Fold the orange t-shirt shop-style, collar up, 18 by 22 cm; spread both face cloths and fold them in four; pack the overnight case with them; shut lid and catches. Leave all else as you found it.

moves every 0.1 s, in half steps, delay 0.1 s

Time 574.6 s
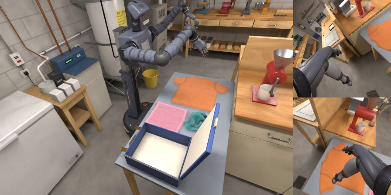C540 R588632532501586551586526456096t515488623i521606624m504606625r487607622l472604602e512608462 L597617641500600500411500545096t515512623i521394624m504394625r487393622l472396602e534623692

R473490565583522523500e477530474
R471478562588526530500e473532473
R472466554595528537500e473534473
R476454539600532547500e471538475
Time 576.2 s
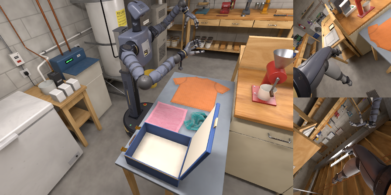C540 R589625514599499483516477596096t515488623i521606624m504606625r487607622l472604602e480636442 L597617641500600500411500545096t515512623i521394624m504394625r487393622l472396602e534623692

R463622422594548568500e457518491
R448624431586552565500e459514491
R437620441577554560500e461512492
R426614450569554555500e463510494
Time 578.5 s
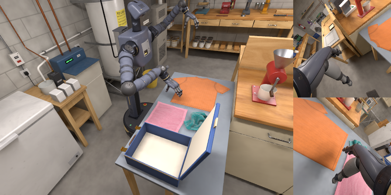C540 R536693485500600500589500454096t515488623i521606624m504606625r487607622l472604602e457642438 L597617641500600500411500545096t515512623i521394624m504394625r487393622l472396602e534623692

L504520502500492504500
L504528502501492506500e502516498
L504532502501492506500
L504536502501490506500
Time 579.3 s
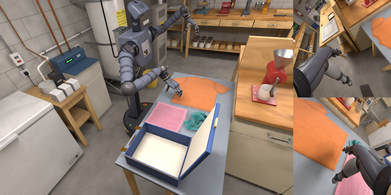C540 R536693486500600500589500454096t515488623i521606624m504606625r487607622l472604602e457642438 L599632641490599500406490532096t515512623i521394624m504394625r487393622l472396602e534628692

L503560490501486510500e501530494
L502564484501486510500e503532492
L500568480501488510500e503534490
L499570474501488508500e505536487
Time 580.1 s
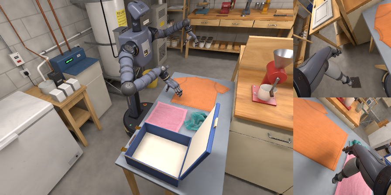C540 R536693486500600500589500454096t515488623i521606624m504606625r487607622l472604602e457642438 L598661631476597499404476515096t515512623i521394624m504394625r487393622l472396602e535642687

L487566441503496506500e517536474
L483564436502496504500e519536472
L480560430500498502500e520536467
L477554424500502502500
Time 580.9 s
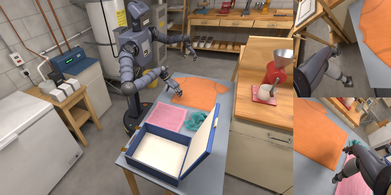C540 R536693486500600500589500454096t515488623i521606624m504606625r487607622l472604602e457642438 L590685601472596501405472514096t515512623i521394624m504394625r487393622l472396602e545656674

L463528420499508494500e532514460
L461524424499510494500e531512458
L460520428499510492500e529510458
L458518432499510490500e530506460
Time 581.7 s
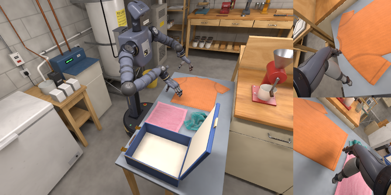C540 R536693486500600500589500454096t515488623i521606624m504606625r487607622l472604602e457642438 L574694571485599503405485528096t515512623i521394624m504394625r487393622l472396602e558660657

L461506460497512492500e523494469
L464506464497510490500e523492469
L466504470497510490500e521490471
L469502473497510492500e519490474
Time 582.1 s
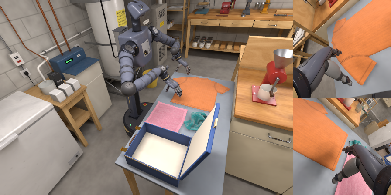C540 R536693486500600500589500454096t515488623i521606624m504606625r487607622l472604602e457642438 L566695562492600502407492536096t515512623i521394624m504394625r487393622l472396602e563659649

L473502479497510494500e518490478
L478504482497508494500e516490480
L480504486497506494500e512492483
L483502490500506496500e510492485
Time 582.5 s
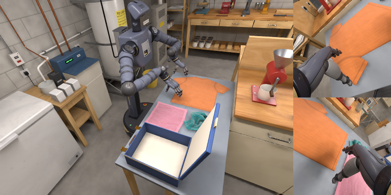C540 R536693486500600500589500454096t515488623i521606624m504606625r487607622l472604602e457642438 L561696557497600501409497542096t515512623i521394624m504394625r487393622l472396602e567657644

L485500494500506496500e509492487
L489500495e507494491
L494500497500502498500e503498494
L496502498e502498498
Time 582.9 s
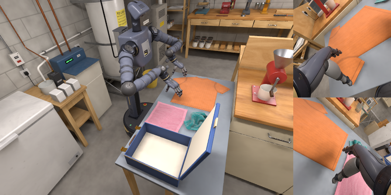C540 R536693485500600500589500454096t515488623i521606624m504606625r487607622l472604602e457642438 L558696556500600500411500545096t515512623i521394624m504394625r487393622l472396602e569656641

hold
hold
Rt500501500i500499500m500499500r500499500 L500500500t500499500i500501500m500501500r500501500
R500504500t500504501i500498501r500497500l500498501 L498502500t500497501i500502501r500503500l500502501
R500508500t500512503i500494502m500496500r500495500l500496502 L498506502t500488503i500506502m500504500r500505500l500504502
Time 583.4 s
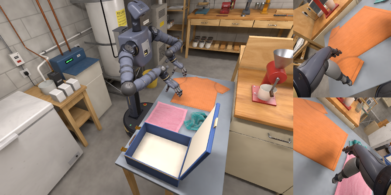C540 R536693485500600500589500454096t515489623i521605624m504606625r487606622l472604602e457642438 L558696556500600500411500545096t515511623i521395624m504394625r487394622l472396602e569655641

R500510502t500505501i500496501m500499500l500497502 L498508502t500495501i500504501m500501500l500503502
R500510502t500511502i500493501m500498500r500495500l500497502 L498508504t500488503i500507502m500502501r500505500l500503502
R500510500t500499499i500500499m500497500r500497500l500501500 L496508504t500501499i500500499m500503500r500503500l500499500
R500510500t500501499i500502499m500495500r500495500l500497501 L496508502t500499499i500498499m500505500r500505500l500503501
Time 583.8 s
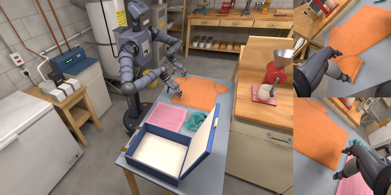C540 R536695486500600500589500454086t515499625i521595627m504604625r488600622l472600605e457643439 L557698556500600500411500545087t515502626i521404627m504396626r488400622l472400605e569656641

R500510500i500505498m500495500l500496502 L498506502t500502498l500503502
R500510500t500503499i500500498m500495500r500495500l500495502 L498506502t500501499i500501499m500505500r500505500l500505502
R500510500t500503500i500498498m500495500l500498501 L498508504t500499499i500503498m500505500
R498510500t500505500i500496498m500495500r500495500l500497501 L498508502t500496500m500505500r500505500
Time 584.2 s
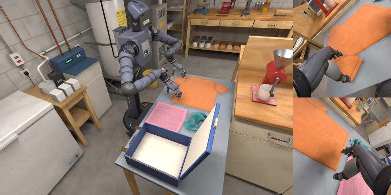C540 R536697486500600500589500454082t515500624i521595627m504597625r488595622l472595607e456644439 L557700557500600500411500546083t515503625i521407628m504402625r488405622l472405607e568657642

R498510500i500499499m500495500 L496508502i500491498m500505500l500502501
R500510500t500505500i500496500m500495500r500495500 L496508502t500496500i500487498m500505500r500505500l500505502
R500510502i500495500m500495500l500497501 L496508502498502500500t500496500i500491499m500505500
R500510502t500507500i500496500m500499500r500496500l500496501 L498508502t500496500m500505500r500505500l501505501
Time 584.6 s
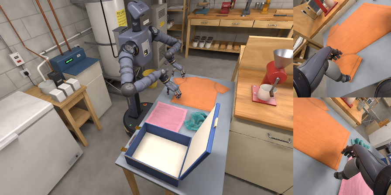C540 R536699486500600500589500454072t515504624i521591625m504591625r488590622l472593608e456645439 L556701557500600500411500546080t515498625i521398625m504409625r488410622l472408608e568657643

R500510500t501520499i500490500m500495500r500496500l500495501 L498506504500500500500t500496500m500505500r500504500
R500510500t500505500i500495500m500495500r500495500l500494501 L498506504t500496500m500505500r500505500l500505500
R500510500i500496500r500496500 L496508502t500496500m500505500r500504500l500503500
R500510500498500500500t499496500i500497500m500495500r500495500l500495500 L496508502t500496500m500505500r500505500l500505500
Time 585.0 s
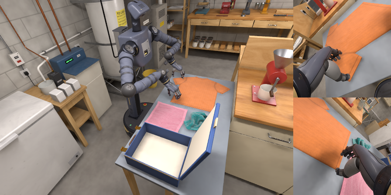C540 R536702486500600500589500454055t515514624i521582625m504585625r488584622l472585609e456646440 L556703558500600500411500546072t515493625i521397625m504416625r488416622l473415609e567658644

R500510500m500495500r500496500 L498508502t500497500m500505500
R500510500t500504500i500495500m500495500r500495500l500496500 L498508502t500497500m500505500r500505500l500505500
R500510502m500495500r500496500 L498508502t500497500m500504500
R500510502t500509500i500495500m500498500r500495500l500495500 L496506502t500493500m500505500r500505500l500505500
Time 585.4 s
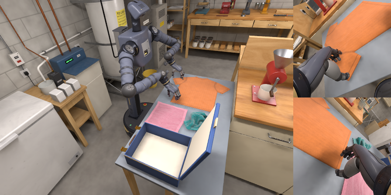C540 R536704486500600499589500454050t515515624i521578625m504580625r488579622l472581609e456647440 L555705558500600500411500546066t515490625i521397625m504421625r488421622l473419609e566658644

R500510500t501521496i500489498m500494499 L496506504t500495500i500503501m500502500r500493500l500492500
R500510500t500503500i500495500m500495500r500495500l500496500 L498508504t501485498i500510503m500504499r500493500l500492500
R500510500t500499500m500495500l500497500 L498508502t500497500i500506500m500504500r500505500l500505500
R500510500t499496502i500499501m500496501r500495500l500495500 L498508502t499497500i500508499m500505500r500511500
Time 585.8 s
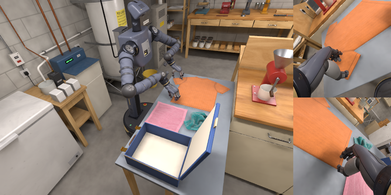C540 R536706486500600499589500454031t515527623i521571625m504574625r488574622l472576609e456648440 L555706559500600500411500546050t516479624i521403627m504425625r488417622l472414609e565659645

R500510500m500495500r500496500 L496508502t499499500i500506498m500504500r500512500l500511500
R500508502t500507499i500495499m500498499 L498506502t499498500i500509499m500503500
Rt500501500i500499500m500498500 L498504502t500498500i500512500r500503500l500504500
R498502500 Lt500498500i500513500
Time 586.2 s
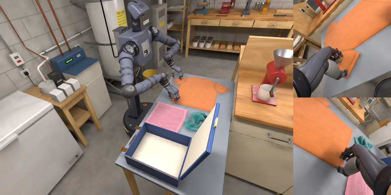C540 R536708486500600500589500454027t515527624i521568625m504570625r488570622l472572609e456649441 L554708560500600500411500546042t515478624i521412625m504430625r488430622l472427609e565660646

Lt500498500i500512500
Lt500498500i500512500
Lt501492498i500503499m500503499
Lt500499500i500502500m500501500
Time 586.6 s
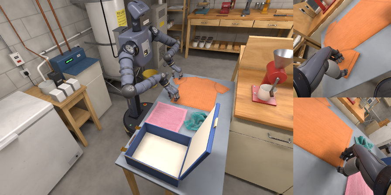C540 R536708486500600500589500454029t515525624i521569625m504569625r488569622l472572609e456649441 L554708560500600500411500546032t515476624i521428625m504431625r488430622l472429609e565660646

R500502500 L500502500t500496500i500503500m500501500
R500508500 L500508500t501488497i500509499m500503499
R500512500 L500512500t500502500i500503500m500499500
R500514500 L500514500t500505501
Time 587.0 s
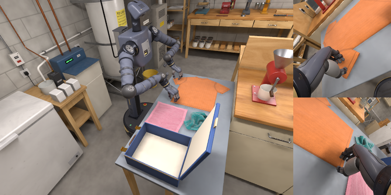C540 R536709486500600499589500454029t515525624i521569625m504569625r488569622l472572609e456649441 L554709560500600500411500546018t516467623i521433625m504433624r488430622l472429609e564660646

R500512500e502500500 L500512500t499509502
R498508502e502498498 L500508500
R500504500 L500506500
R500504500 L500506500
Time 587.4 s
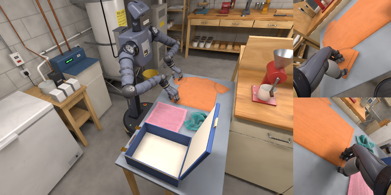C540 R535711486500600499589500454029t515525624i521569625m504569625r488569622l472572609e456649441 L554711560500600500411500546028t515475624i521432625m504431625r488430622l472429609e564661646

R500504500
hold
Ri501500500
hold
Lt500501500
Rt500501500m500499500r500499500l501499500 L500502500t500498500r500505500l500505500
R500504500i500499500 Lt501493499i500502500m500501500
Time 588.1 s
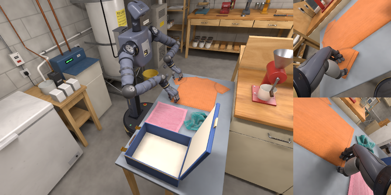C540 R536712486500600499589500454028t515525624i521568625m504569625r488569622l472572609e456650441 L554712560500600500411500546028t515475624i521432625m504431625r488430622l472429609e564661646

Rt500502500r500494500l500494500 L502504500t501486497i500506499m500503499
R502504500t501509498i500496499m500498499l500494500 Lt502478493i500511497m500506498r500502500
Rt500502500i500499500m500499500 Lt502481493i500511497m500506498r500502500l500502500
R500504500t501508498i500496499m500498499r500498500 L500502500t501491498i500506499m500504500r500503500
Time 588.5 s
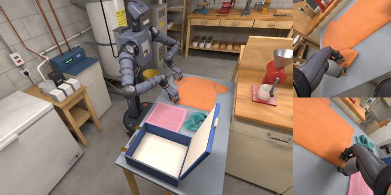C540 R536712486500600499589499454024t515528624i521567625m504568625r488565622l472567609e456650441 L555712559500600500411500546012t516462621i521437624m504434624r488435622l472434609e564661646

Rt500499500i500501500m500501500 Lt500501501i500502500r500503500l500503500
Rt501508498i500497499m500498500l500499500 L502500500t499503502i500501500r500503500l500503500
R500502498t501513496i500493499m500497500 Lt499504502i500501500r500503500l500503500
Rt502519494i499490498m500495499 Lt499506503i500499501m500500501
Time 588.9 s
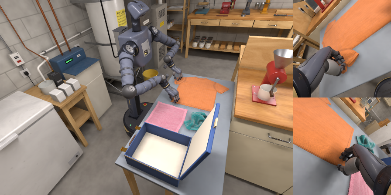C540 R536712486500600499589499454018t516533623i521565624m504566624r488563622l473565609e456650441 L555712560500600500411500546002t517456620i521441623m504438624r488439622l472437609e564661646

Rt501517493i499490497m500495498r500498500l500499500 Lt499506502i500498501
R502502500t501509497m500495499r500497500l500497500 L502500498t500506502m500499501
Rt500505499i500494499r500497500 Lt499508502i500497501m500500501r500497500l500497500
L502502498t499507502
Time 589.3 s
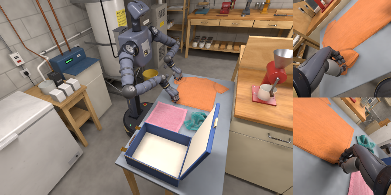C540 R536712486500600499589500454000t517546619i520559623m504560623r488561622l472563609e457650441 L555712559500600500411500546008t515462623i521440624m504439624r488441622l472438609e564661646

R502502498t501507498i500492498m500498500r500498500l500498500 L502502500t499504501i500499501m500501501r500499500l500499500
R504502498t501506498m500498500r500497500l500497500 L504502500t500496499r500503500l500504500
Rt501507497m500498500 Lt501487496i500505499m500502499r500504500e506494499
Ri500492498m500498500r500498500l500498500 L504504500t503477492i500510497m500504498
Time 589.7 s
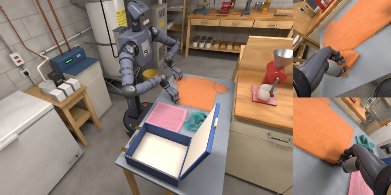C540 R536712486500600499589500454000t517546620i521558624m504558623r488558622l472560609e457650441 L555712559500600500411500546012t515466624i521439625m504440625r488439622l472437609e564661646

R504502500t501510496i500491497m500498500r500498500 Lt503475489i500512495m500506497r500502500l501502500
Rt501515493i499488496m500496499l500499500 L502502498t503477488i499513494m500507497
R504502500t502519491i499486495m500495499l500498500 L504502498t504475487i499515494m500506498r500502500
R504502498t502520489i499485494m500495498r500499500 Lt504474485i499517493m500506498l500501500
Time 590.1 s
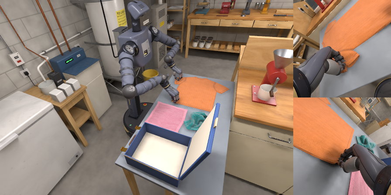C540 R537712485500600499589500454000t517546620i521558624m504556623r488556622l472558609e457650441 L556712559500600500411500546000t516455621i521442624m504444623r488443622l472441609e565660646

Rt503522488i499482493m500494498r500498500l500498500 Lt504474485l500501500
R502504498t504524486i499481492m500493497l500498500 L504502498t504473484i499519492m500507497r500502500l500502500
R504504498t504525485i499480491r500498500 Ll500502500
R502502500m501493497r500498500
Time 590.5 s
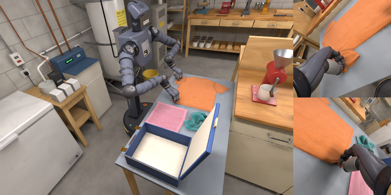C540 R537712485500600499589500454000t516549620i520555624m504554623r488554622l472556609e457650441 L556712559500600500411500546000t516453621i522441624m504445623r488444622l473442609e565660646

Rt504525485m501492497l500499500 Lt504473484i498520492r500501500
Ri497482492
Rr500499500l501499500 Ll500501500
Rt500488506i498502501m500501502r500497500l501497500 Lm501507498r500501500
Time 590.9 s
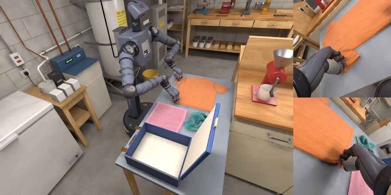C540 R538712485500600499589500454000t515553618i523554624m504553623r488552622l472554609e457650441 L556712559500600500411500546000t517452620i524441625m504446623r488446622l472444609e565660646

Rt500489507i496500502m500499502r500495500l500495500 Lt503474484l500501500
Rl500495500 Lm501507497
Rt501493504i498497501m500497501 Li495521491r500501500l500501500
Rt501495503i499494499m500495500 Lt503474484
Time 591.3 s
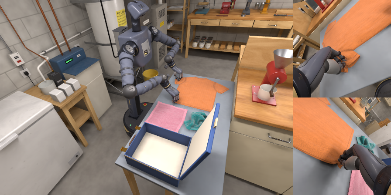C540 R538712485500600499589500454000t514552621i522553626m504552625r488548622l472550609e457650441 L556712559500600500411501546000t517451620i525441625m504446624r488447622l472445609e565660646

Rm500494500
Rt503506497i498490496m501496497 Lt503479487i491516493m500506497r500501500l500501500
Rt505522489i497481492m501492495 Lt502492495i495506497m500505498
Rt507533480i496475488m502488493 Lt503494497i497506498r500501500
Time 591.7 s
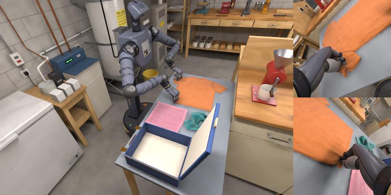C540 R538712485500600499589500454000t514551622i522552626m504550626r488547622l472549609e457650441 L556712559500600500411500546000t515434611i522454620m504450622r488448622l472446609e565660646

Rt507531481 Lt501524514i500492505m500497504r500504500l500504500
Rt507530481m503488494 Lt501522513i500494504m501499503r500505500l500505500
Rt507529482 Lt501520512i499497503m501501503
Lt501518510i499501501m501503501
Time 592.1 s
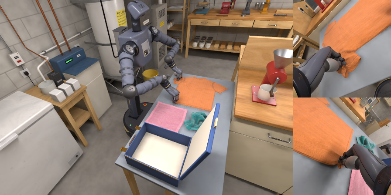C540 R538712485500600499589500454000t513555621i522549625m502548625r488547622l472549609e457650441 L556712558500600500411500546000t514436615i522450624m503450624r488451622l472449610e565660645

Lt501517509i499503500m500504501
Li499505499m501501500
Lt503502501i498513495m501507497
Lt505487493i496521491m502510495
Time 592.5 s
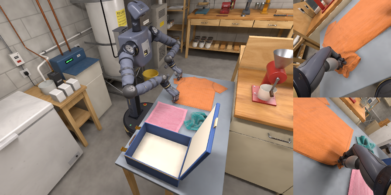C540 R538712485500600499589500454000t513556621i522549625m502548625r488547622l472549609e457650441 L556712558500600500411501546000t514437618i523447627m503451626r488453622l472451609e565660645

Lt506480486i495526487m502513493
Li495524488
hold
Lt506482488
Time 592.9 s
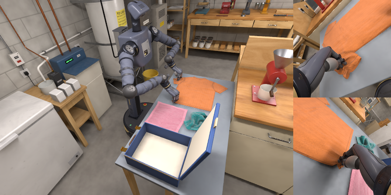C540 R538712485500600499589500454000t513556621i522549625m502548625r488547622l472549609e457650441 L557712558500600500411501546000t514435617i523450625m504454625r488453622l472451609e565660645

hold
hold
Lm501507496
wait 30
R500498500 L502496500
R500492500 L504488500
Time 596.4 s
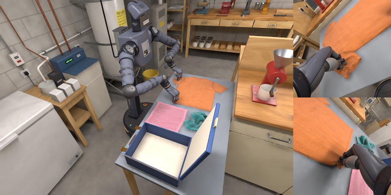C540 R538712485500600499589500454000t513556620i522549625m502548625r488547622l472549609e457650441 L556712558500600499411501546000t514435617i522450625m505458623r488453622l472451609e565660645

R502492500 L504486500
hold
R500498500
R500500500
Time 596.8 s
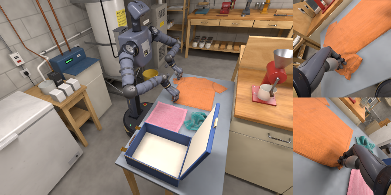C540 R538711485500600500589500454000t513556620i522549625m502548625r488547622l472549609e457649441 L557710558500600500411500546000t514435617i522450625m505458623r488453622l472451609e565659645

L500500500t501522508i499500499m499492502r500496500l500496500
Lt500522509
Li500500498m498491502
Lt500515507i500503497m498493502
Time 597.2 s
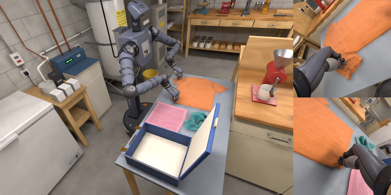C540 R538711485500600499589500454000t513557620i522549625m502548625r488547622l472549609e457649441 L557710558500600500411500546000t514436617i522450625m504457622r488450622l472448609e565659645

Lt499522507i501499498m498492503
Lt499522508
Lt499521508i501497500
Lt498514506i501499500m499495502
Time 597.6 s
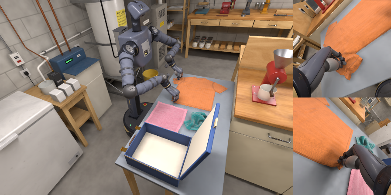C540 R538711485500600499589500454000t513557620i522549625m502548625r488547622l472549609e457649441 L557710558500600500411500546000t514440619i523452621m503454622r488449622l472447609e565659645

Lt498514504
Lt497513505i502499501
hold
Lt497513506
hold
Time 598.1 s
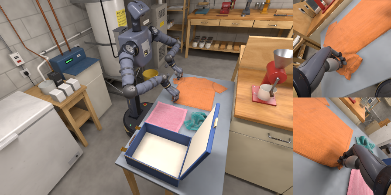C540 R538711485500600500589500454000t513557620i522549625m502548625r488547622l472549609e457649441 L557710558500600500411500546000t514442620i524452622m503454621r488449622l472447609e565659645

Lt496514504i501498501m499495502
Lt496514504
Li501498501
hold
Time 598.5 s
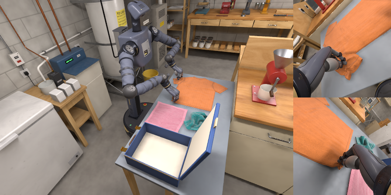C540 R538711485500600500589500454000t513557620i522549625m502548625r488547622l472549609e457649441 L557710558500600500411500546000t514443621i525452622m503454621r488449622l472447609e565659645

hold
Lt496512504
hold
hold
Lt495512504m500495503
hold
hold
Li501498501m499495502
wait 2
R498498500t507526484i496479489l500501500 L498498502t494512503i501500500m499496502
Rt505514492i497486493m502494496r500502500l500502500 L496496502t494514504i502500500m499495502r500499500l500498500
R498498500t503491501i499502499m502507500r499509500l499507500 L494496503t494518504i502491501m499488503r500493500l500494500
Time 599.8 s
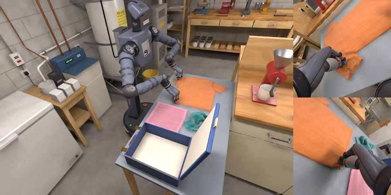C540 R538711485500600500589500454000t513557620i522549625m502548625r488547622l472549609e457649441 L557710558500600500411500546000t515445622i526451623m504454621r488449622l472447609e565659645

R498498500t502485504i499503500m502505501r500505500l500505500 L494496503i501493501m499491503r500496500l501496500
R498498500t502478504i499511501m501512501r499511500l500510500 L494496503t494523503i501488501m499486502r500492499l500493500
R498498500t501482505i499505501m500505501r500504500l500505500 L494498503t497510501i499498501m500496502r500499500l500498500
R496498502t501475505i500513501m500512501r500509500l500510500 L494498503t501510500i497492501m501491501r500491500l500491500
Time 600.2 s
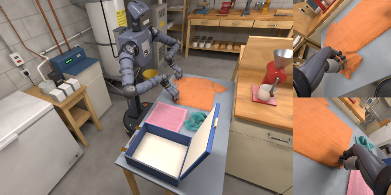C540 R537710485500600500589500454000t514555618i522551624m504551623r487556621l472557609e457649441 L556709559500600500411500546008t510465626i528441624m503442623r488443621l472441609e565659646

R496498502t501480506i499508501m500508502r500503500l500503500 L494500503t502502499i496497500m501497501r500496500l500496500
R494498503t501474507i500514502m500513503r500508500l500508500 L494500503t502507499i497492500m501492500r500492500l500492500
R494498503t500477507i500510503m500510503r500502500l500502500 L494500503t502502499i499498500m500498500r500498500l500498500
R494496503t500472506i501516503m499515503r500506500l500506500 L494500503t502506500i499494501m500494501r500494500l500494500
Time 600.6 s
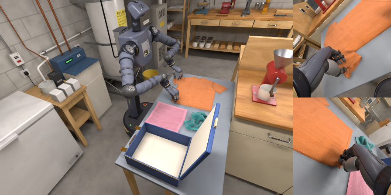C540 R537710486500600499589500454000t514554617i522553623m504553622r487562621l472563609e457649441 L555709560500600500411500546017t511469625i524437624m504437624r488437621l472435609e565660646

R494496503t500487502i500505501m500505501r500501500l501501500 L494500503i498497501m500497501
R494498503t500491500i499507500m500506500r500505500l501505500 L494500503t501506500i498495500m500494500r500494500l500494500
R496498502 L494500503t501504500i499497500
Rt500496501i499503500
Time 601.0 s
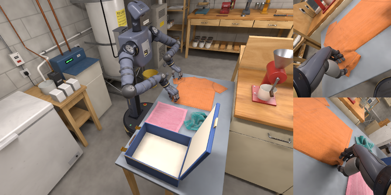C540 R535709486500600499589500454025t514527623i522567626m503567625r487567622l473569609e456649441 L553709560500600500411500546030t513476625i522431625m504430625r488430621l472428609e564660646

R498500502t501499501m501501500 Lt501501500
Li499500501m500500501
hold
Li499500500
